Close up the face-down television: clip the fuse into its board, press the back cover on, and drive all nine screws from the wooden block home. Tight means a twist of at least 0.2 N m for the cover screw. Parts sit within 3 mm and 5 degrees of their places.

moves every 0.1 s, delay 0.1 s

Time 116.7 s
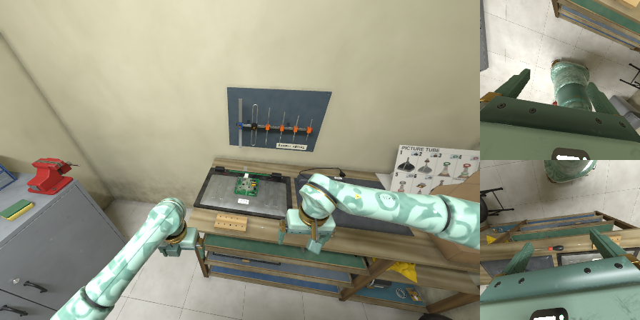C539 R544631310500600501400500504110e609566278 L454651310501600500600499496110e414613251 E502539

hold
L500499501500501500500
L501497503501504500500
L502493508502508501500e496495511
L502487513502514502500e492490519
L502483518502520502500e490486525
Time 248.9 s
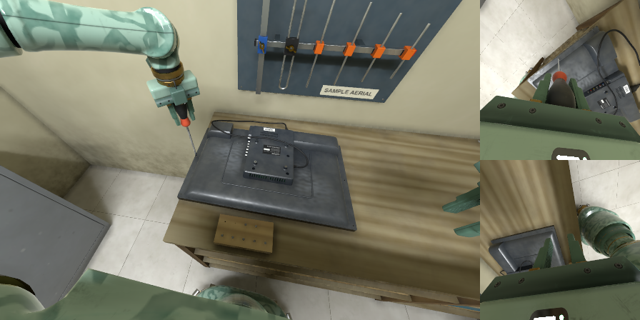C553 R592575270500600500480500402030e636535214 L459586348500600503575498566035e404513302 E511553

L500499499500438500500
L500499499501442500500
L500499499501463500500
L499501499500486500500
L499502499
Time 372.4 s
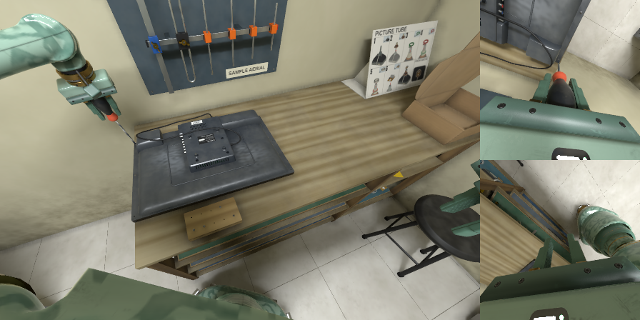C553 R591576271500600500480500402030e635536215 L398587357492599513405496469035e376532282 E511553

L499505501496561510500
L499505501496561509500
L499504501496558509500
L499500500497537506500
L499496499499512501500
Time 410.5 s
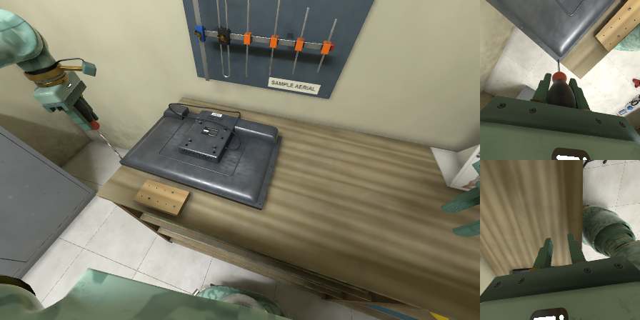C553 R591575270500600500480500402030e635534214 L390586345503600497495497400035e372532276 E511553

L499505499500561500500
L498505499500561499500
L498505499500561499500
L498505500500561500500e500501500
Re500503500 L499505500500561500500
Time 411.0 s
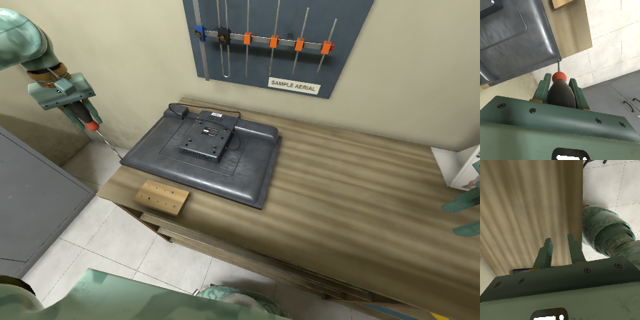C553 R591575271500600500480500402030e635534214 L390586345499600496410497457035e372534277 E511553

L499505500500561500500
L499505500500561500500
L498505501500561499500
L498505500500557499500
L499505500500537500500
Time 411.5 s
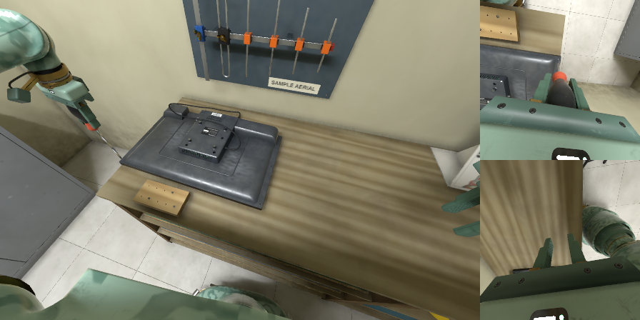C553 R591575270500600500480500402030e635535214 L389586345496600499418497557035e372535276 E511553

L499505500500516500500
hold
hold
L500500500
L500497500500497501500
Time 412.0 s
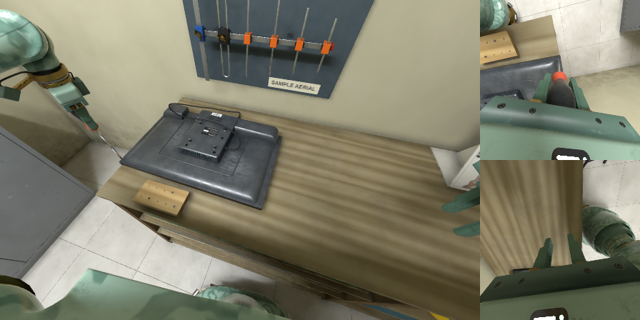C553 R591575270500600500480500402030e635535214 L389586345496600500426497568035e372535276 E511553

L500496500500477500500e501494502
L500496499500454500500
L501498499500442500500
L501500499500441501500
L500499499500441501500
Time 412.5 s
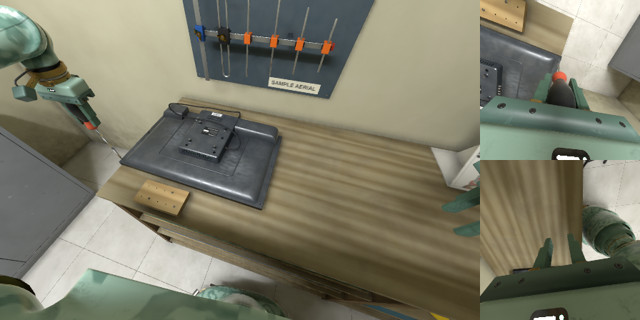C553 R591575270500600500480500402030e636535214 L390585345497600497400497499035e372534277 E511553

L500499499500440500500
L501499499501440500500
L501499499500440501500e499495497
L501499499500441500500
L501499500500441500500
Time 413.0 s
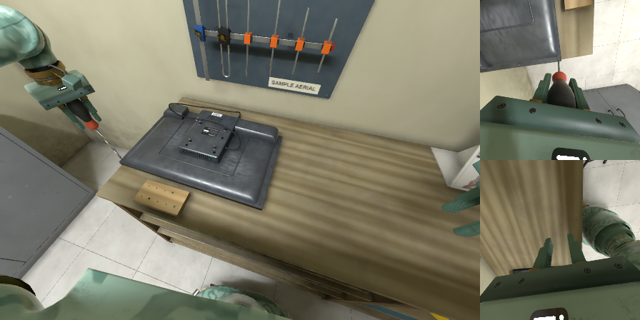C553 R592575270500600500480500402030e636535214 L390585345502600496453498412035e372532276 E511553

L500500500500440500500
L500500501500440500500
L501499500500440500500
L501499500500440500500e498495497
L500499500500441501500
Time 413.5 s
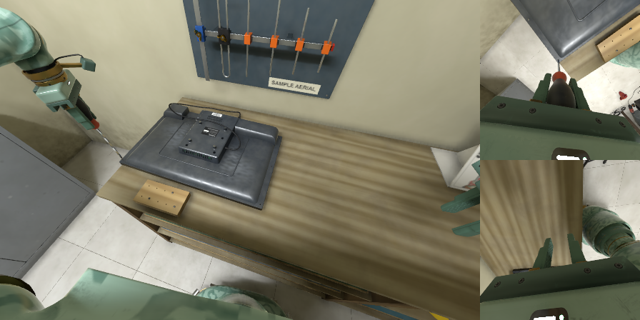C553 R592575271500600500480500402030e636535214 L391585345504600500556497417035e371531275 E511553

L499499501500441500500
L500500500500440500500
L500499500500440500500
L499499500500441500500
L499499500500441500500
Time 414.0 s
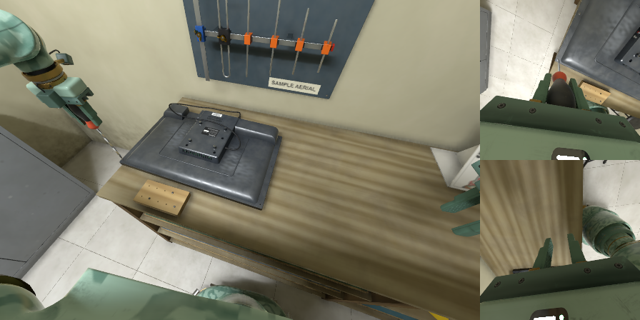C553 R592575271500600500480500402030e636535214 L390585346502600503600497509035e371531274 E511553

L499499500500440500500e500495500
L500499500500440500500
L500499499500440501500
L499500499500441501500
L499499499501440500500
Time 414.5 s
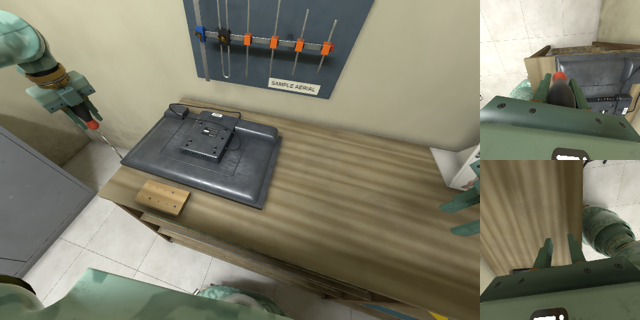C553 R592576271500600500480500402030e636535214 L390586346498600503539498592035e371529274 E511553

Re501500500 L499499499501445500500e502494502
L500500499500464500500
L500500500500486500500
L500502499
L500502499
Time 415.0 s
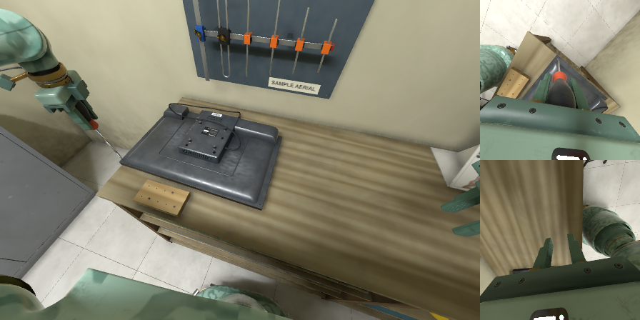C553 R592575271500600500480500402030e636534214 L390586346497600502486497599035e372527275 E511553

hold
L500502500
hold
hold
L500500500
L500498500
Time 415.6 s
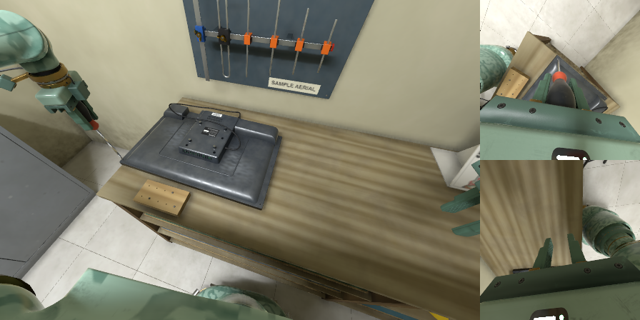C553 R592575271500600500480500402030e636534214 L390586346496600502486497599035e372527275 E511553

hold
L499499498
L499501498
L500502499
hold
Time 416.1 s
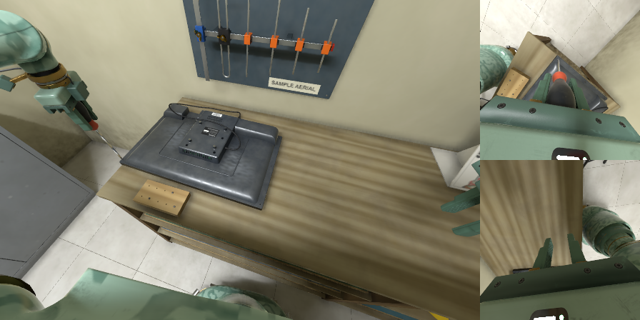C553 R592575271500600500480500402030e636534214 L390586345497600502487497599035e372528274 E511553

hold
hold
L500503500
L500505500500504500500
L500505500500523500500
L500505500500545500500
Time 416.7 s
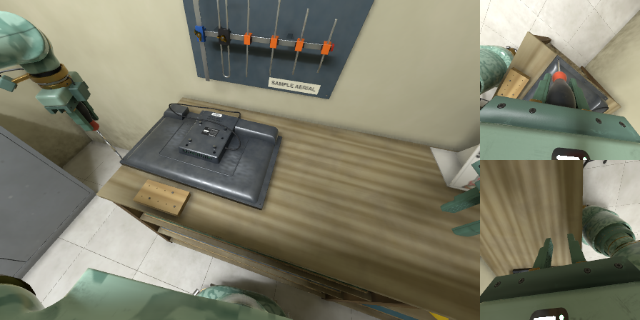C553 R591576271500600500480500402030e635534214 L390586346496600502492497600035e371528275 E511553

L500505500500558499500
L500505500500561499500
L500505500500561499500
L500505500500561499500
L500505500500560499500e499501500
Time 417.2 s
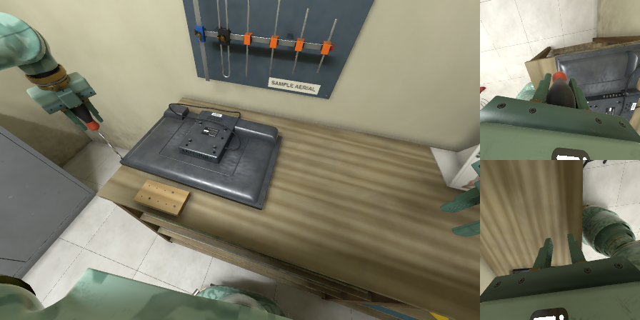C553 R591576271500600500480500402030e635534214 L390586346500600504580498559035e371531274 E511553

L500505500500560499500
L501505500500561499500
L501505499500561499500
L501505499500561499500
L500505499500560499500
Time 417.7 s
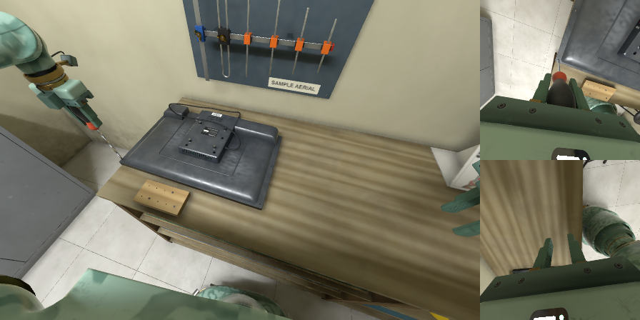C553 R591575271500600500480500402030e635534214 L390586346503600502591498458035e371531274 E511553

L500505499500560499500
L500505499500561499500e501500502
L500505499500562499500
L499505499500562499500
L499505499500560499500
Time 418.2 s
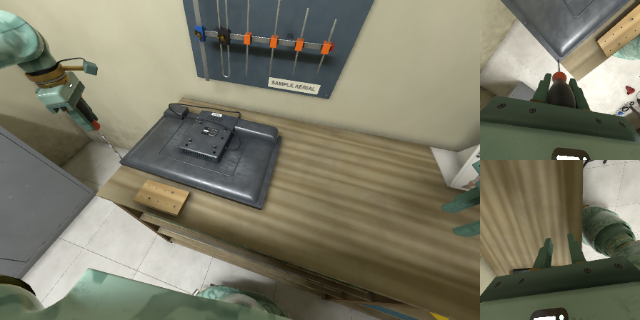C553 R591575271500600500480500402030e635534214 L390586345503600498506498400035e372532276 E511553

L499505499500561500500
L499505500500561500500
L499505500500561500500
L499505500500560499500
L499505500500561499500e499501499
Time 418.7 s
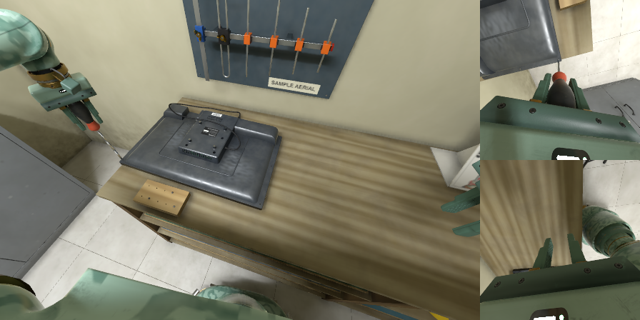C553 R591575271500600500480500402030e635534214 L390586345499600496415497447035e372534277 E511553

L499505500500561499500
L499505500500560499500
L499505501500561499500
L499504501500556499500
L499500500500537500500
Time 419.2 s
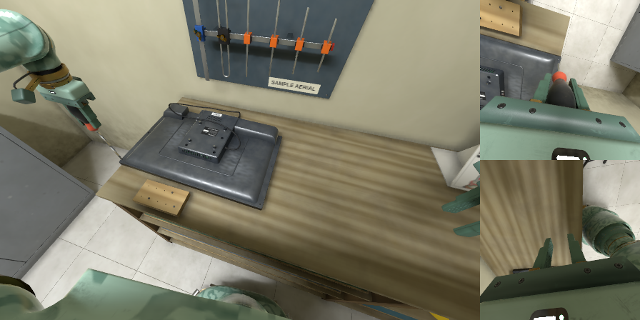C553 R591575270500600500480500402030e635534214 L390586345496600499413497549035e372535276 E511553

L499497500500511500500
L500496500500480500500
L501496499500455500500
L501498499500444500500e502494503
L501499499500441500500
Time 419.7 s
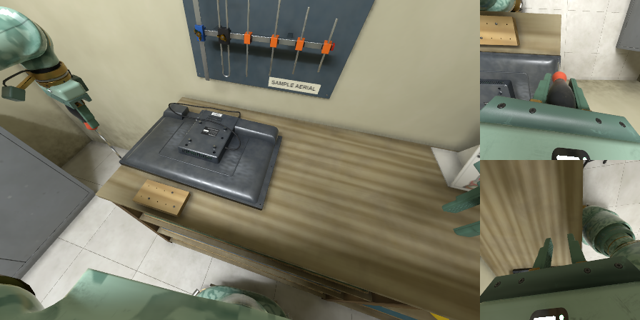C553 R591575270500600500480500402030e636534214 L390585345497600498405498530035e372534276 E511553

L500499499500441501500
L500500499500441501500
L501500499500440500500
L501499499500441500500
L500499500500441500500e499495498
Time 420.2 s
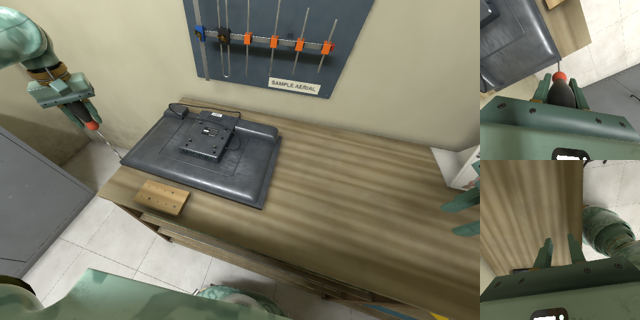C553 R592575271500600500480500402030e636534214 L390586345501600496429497430035e372533276 E511553

L501499500500441501500
L501499500500441501500
L501500500500441500500
L500499500501440500500
L500499500500440500500
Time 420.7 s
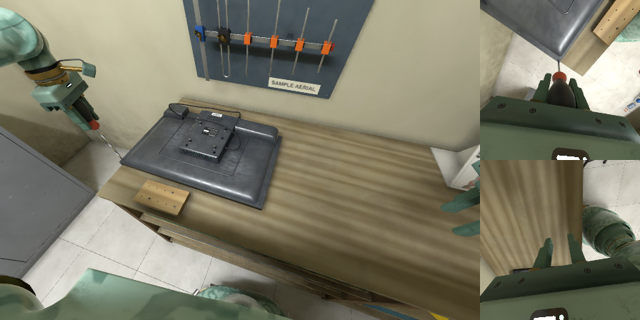C553 R592575271500600500480500402030e636534214 L390586345504600498526497404035e372532275 E511553

L500499500500440500500e498495498
L500500501500441500500
L500499501500441500500
L500499500500441500500
L499499499500441500500
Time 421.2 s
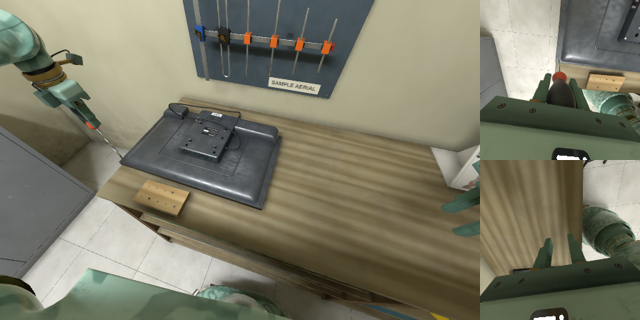C553 R592575270500600500480500402030e636534214 L390585346504600502598497478035e371530274 E511553

L499499500500441500500
L499499500500440500500
L500499500500440501500e500494501
L499499499500441501500
L499499499500441500500
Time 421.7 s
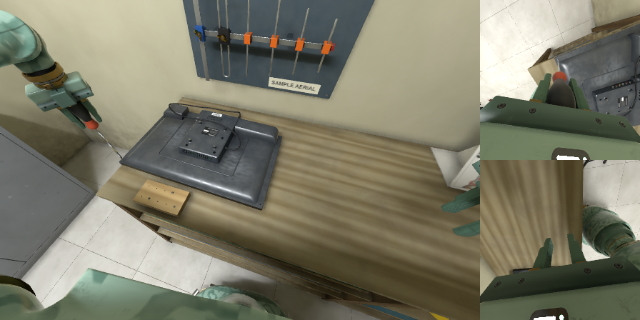C553 R592575270500600500480500402030e636534214 L390585346499600504566498575035e371528274 E511553

L499499499500440500500
L500499499501444500500
L500500499501464501500
L500501499500486500500
L500502500
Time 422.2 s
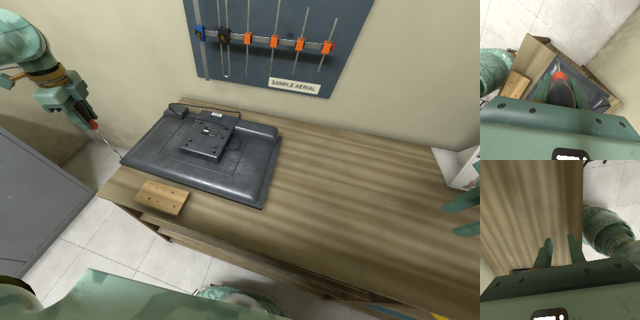C553 R591575270500600500480500402030e636534214 L390586345496600502487497599035e371528274 E511553

L500502500
hold
hold
L500503499
L500504499501504500500
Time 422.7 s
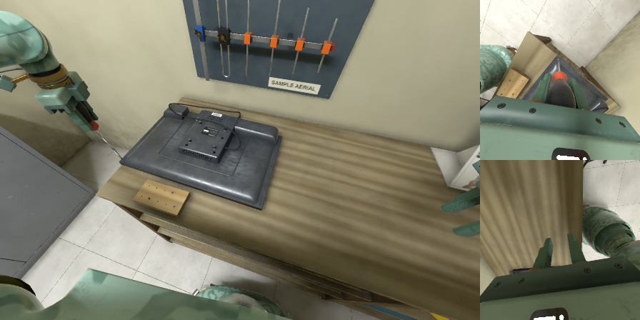C553 R591575270500600500480500402030e636534214 L390586345497600502486498599035e372528275 E511553

L500505500500524500500
L500505501500545500500e498502498
L500505501500557499500e498502497
L500505500500560499500
L500505500500561499500
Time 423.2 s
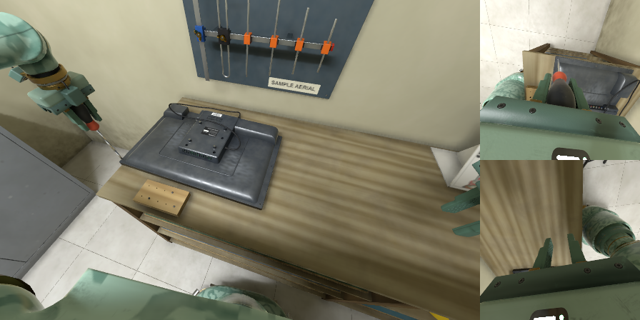C553 R591575270500600500480500402030e635534214 L390586346498600504556498583035e371528274 E511553

L500505500500562499500
L500505500500560499500
L500505500500561499500
L501505499501561499500
L501505499501560499500e499501499
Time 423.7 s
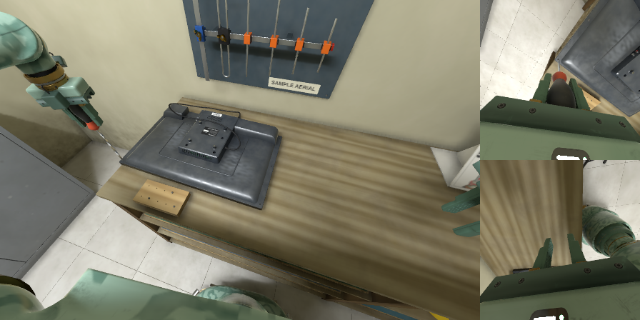C553 R591575270500600500480500402030e635534214 L390586346502600503599498489035e371531274 E511553

L500505499500561499500
L500505500500561499500
L500505499500561499500
L500505499500561499500
L500505499500561499500
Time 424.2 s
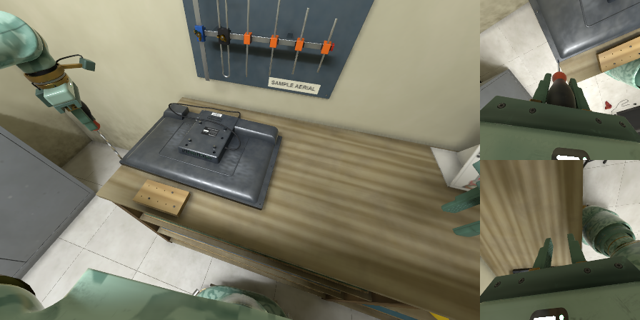C553 R591575270500600500480500402030e635534214 L390586345504600499537498407035e371531275 E511553

L500505499500561499500
L499505499500561499500e501501502
L499505499500560499500e501500502
L499505499500560500500
L499505500500561500500
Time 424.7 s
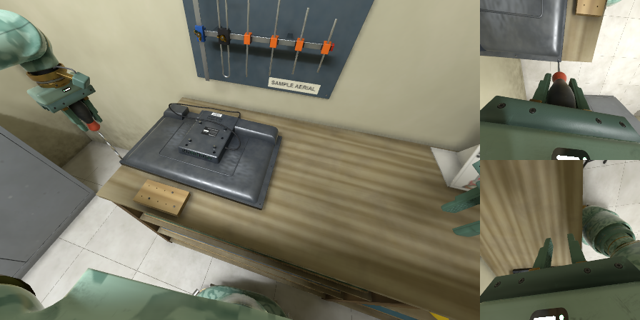C553 R591575270500600500480500402030e635534214 L390587345500600496437497423035e372532277 E511553

L499505500500561499500
L498505500500561499500
L499505500500561499500
L499505500500560499500
L499505501500561499500e498502497
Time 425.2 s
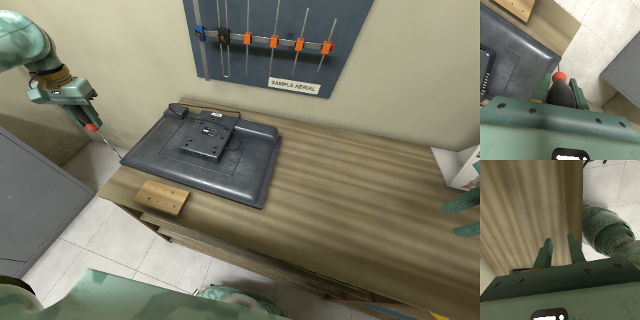C553 R591575270500600500480500402030e635534214 L390587345496600498402497519035e372534277 E511553

L499504501500557499500e498501496
L500500500500537500500
L500497500500511500500
L500496500500480500500
L500496499500455500500
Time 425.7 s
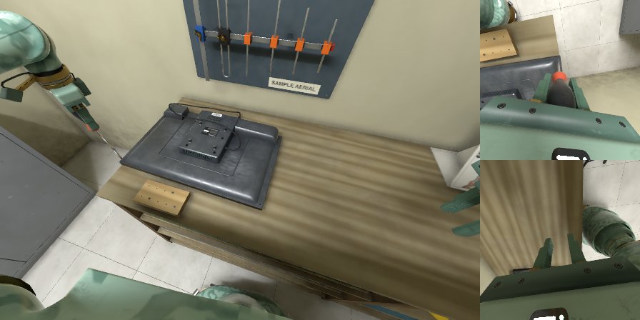C553 R592575271500600500480500402030e636534214 L390586345496600499418497557035e372534276 E511553

L500498499500443500500
L500499499500441500500
L501500499500441500500
L501499499500440501500e500494500
L501499499500440501500
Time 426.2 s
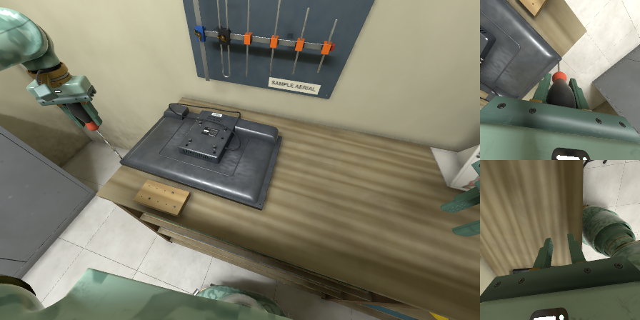C553 R592575270500600500480500402030e636534214 L390586345499600496410497457035e373533277 E511553

L501499500500441500500
L501499500500440500500
L500499499500440500500
L500499500500441501500
L501499500500441501500e498496496
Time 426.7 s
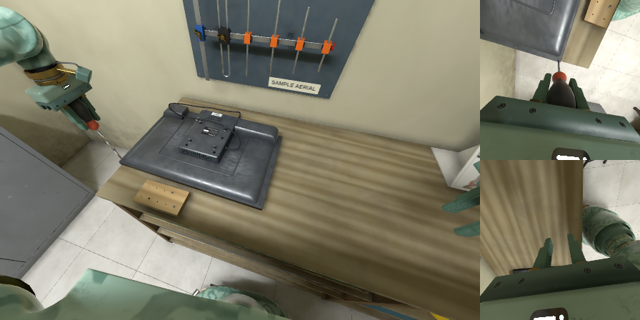C553 R591575270500600500480500402030e636534214 L390585345503600497495497400035e372532276 E511553

L501500500500441500500
L500499500501440500500
L500499500500440500500
L500499501500440500500
L500500501500441500500e499496499
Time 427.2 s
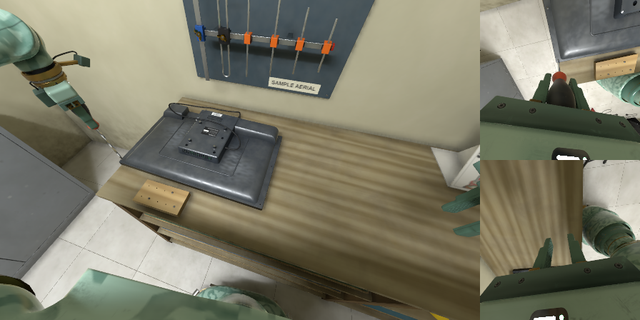C553 R591575270500600500480500402030e636534214 L390585345504600501585497448035e371531274 E511553

L499499500500441500500
L499498500500441500500
L499500499500441500500
L500500500500441500500
L500499500500440500500e500495501
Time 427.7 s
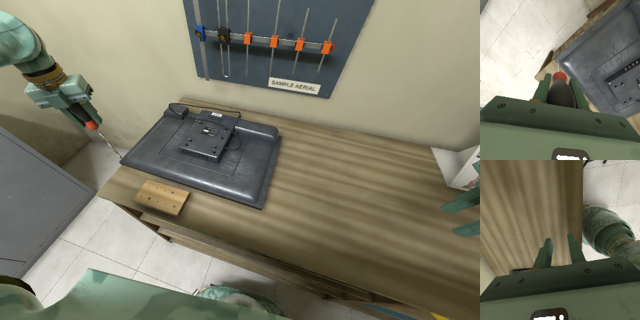C553 R592575270500600500480500402030e636534214 L390586346501600504587497550035e371530273 E511553

L499498500500440501500
L499499499500440501500
L499500498500441500500
L500499499501445500500
L500500499500464500500
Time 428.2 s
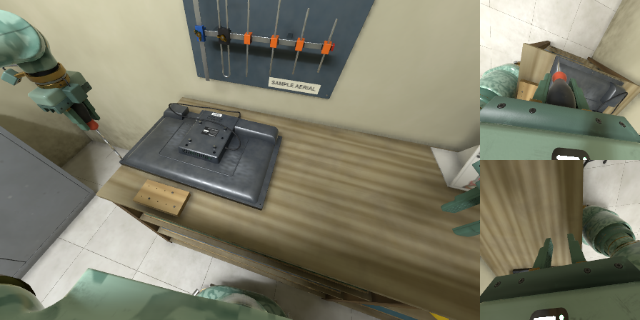C553 R592575270500600500480500402030e636534214 L390586345497600503499497600035e371528274 E511553

L500501499500486500500
L500502500
L500502500
L500501500
hold
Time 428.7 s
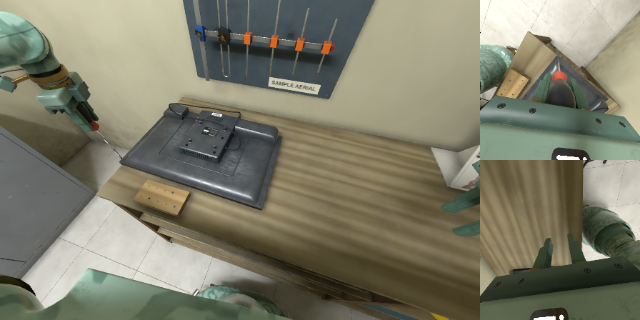C553 R591575270500600500480500402030e636534214 L390587346496600502487498599035e372528275 E511553

hold
L500502499
L500504499501503500500
L500505500500523500500e499500499
L500505501500546500500e499501498
L500505501500558499500
